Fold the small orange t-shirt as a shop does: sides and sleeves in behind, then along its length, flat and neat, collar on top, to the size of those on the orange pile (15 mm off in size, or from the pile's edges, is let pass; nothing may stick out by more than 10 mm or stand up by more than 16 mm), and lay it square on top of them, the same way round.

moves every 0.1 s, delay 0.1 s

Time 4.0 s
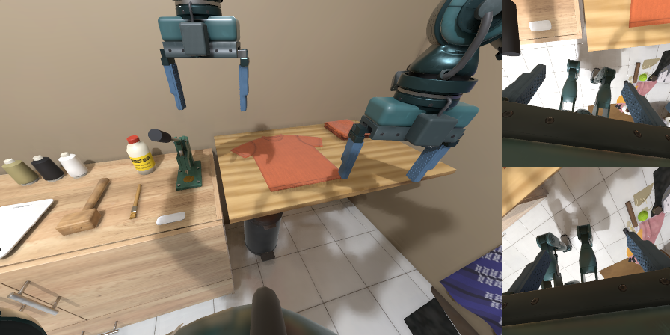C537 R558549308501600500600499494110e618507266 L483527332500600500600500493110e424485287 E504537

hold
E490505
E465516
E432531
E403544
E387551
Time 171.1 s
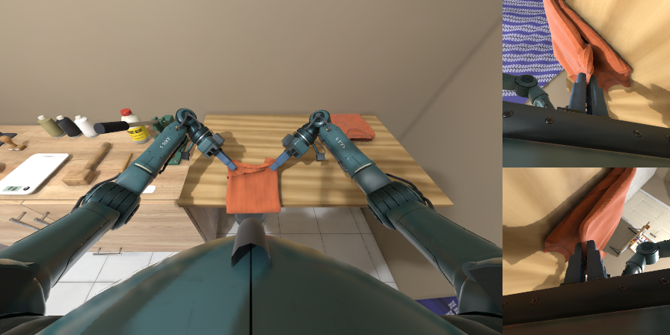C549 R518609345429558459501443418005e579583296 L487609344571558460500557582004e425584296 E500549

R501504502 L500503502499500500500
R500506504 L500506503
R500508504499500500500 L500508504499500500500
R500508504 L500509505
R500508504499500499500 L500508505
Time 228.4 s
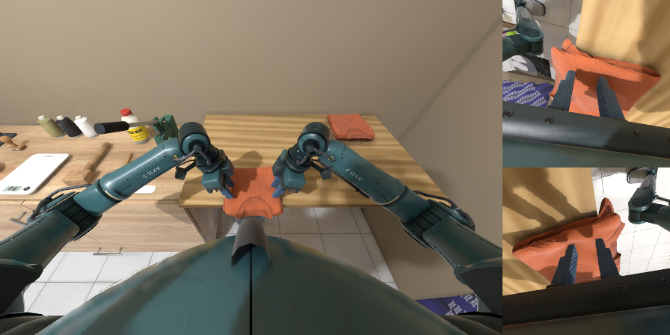C549 R520612324471596500501500400031e595585286 L485612323530595500499500600032e407582288 E500549

R506494497505500503500 L494493498505500497500
R508494496507500504505 L492494496507500495505
R510495496509500506500 L491495495509501494500
R511496495511499506506 L490496494511501494505
R511496494512499506500 L490496494512501494500
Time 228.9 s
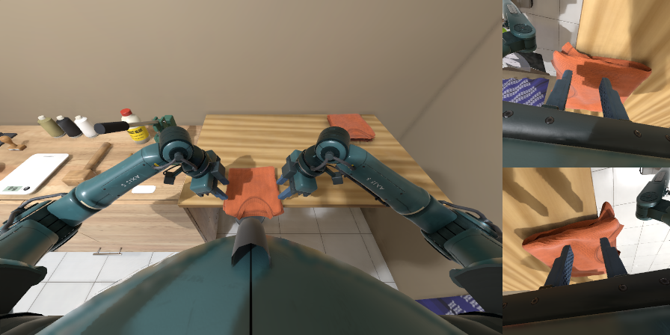C549 R524608322463592512500513401044e603585280 L481609322537592512500487599044e399582282 E500549

R510496493512499507505 L490497493512501494505
R509498493512498506500 L491498493512502494500
R508499494511498505504 L492499493511502495505
R507500493511498505500 L493500493511502495500
R507501492511498505505 L494501493511502495505
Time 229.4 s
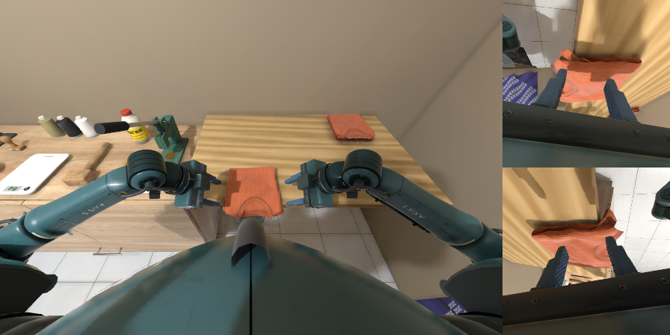C549 R529607319453583530501535406055e615582265 L477607318547583531500465594055e387580268 E500549

R506503491511498504500 L494503491511502496500
R505504490511498504505 L495504490511502496505
R505505490512498504500 L495505490512502496500
R505505490512498504504 L495505490512502496504
R504506490512498504500 L496505491512502497500
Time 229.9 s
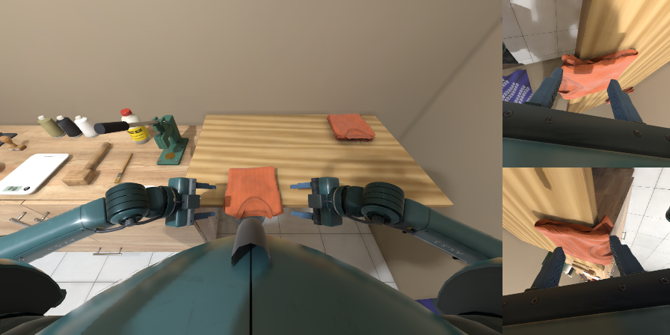C549 R532609314445570545501554416068e624577249 L474609313554570546499446584069e378576254 E500549

R504507491512498503504 L497506492512502498503
R503507492513498502500 L498507493513502498500e497501476
R501507494513499501500e498506475 L499507494513502499500e502510471
R500507497512500501500e492515473 L501507496512502499500e513525461
R500508499512500500504e488518471 L501508498512501500505e523533452
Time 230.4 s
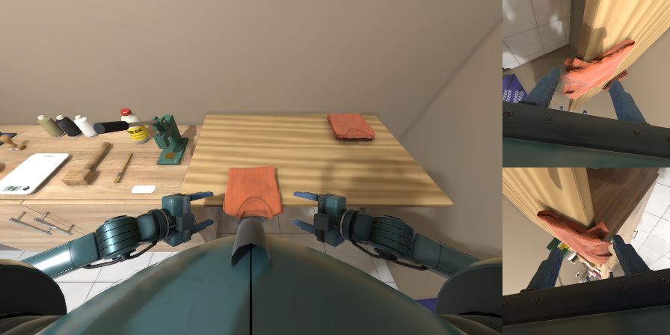C549 R534612310441556558500573431073e628573236 L472612309559556559500427569072e375575240 E500549

R499510499513500500500e480525463 L500511498513500500500e531533446
R499513499515500500500e471529454 L500513498515499500500e534528447
R500514499517501500500e469525456 L500514498516499500500e533521455
R501514499517501500503e473518466 L501515499516500500500e527514466
R500514499515501500500 L501514499515500500500e521509477
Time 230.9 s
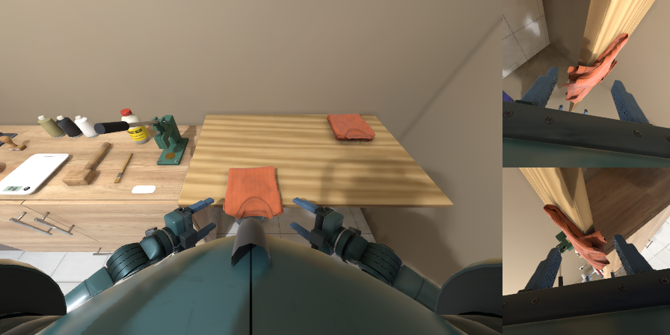C549 R533619310441537571500589454080e616586216 L472618308559538572500412547077e390590214 E500549

R500513499513500500500 L501512499513500500503e515506485
R499510499510500500500 L501509499510500500500
R499507500507500500500 L501507499507500500500
R499504500504500500500 L500504500504500500500
R500501500
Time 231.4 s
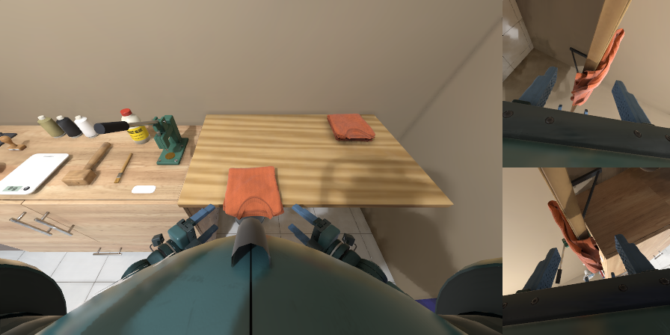C549 R533624309441522577500596472080e608590208 L473624308558523578500404528080e398593206 E500549

hold
hold
R500500500500500500496
R500501500
R500503500501500500486
R500504499502500500500
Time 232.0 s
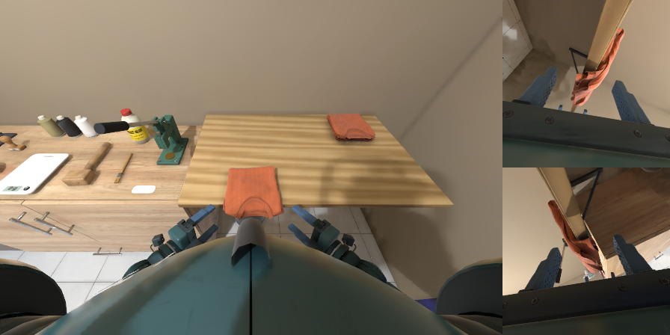C549 R533625309441522578500596473071e608591208 L473624308558522578500404528080e398593206 E500549

R500506498503500500484
R500507498504500500500
R499508499505500500482e498503502
R499508499505500500500e499503503
R500507498505500500488e499502502
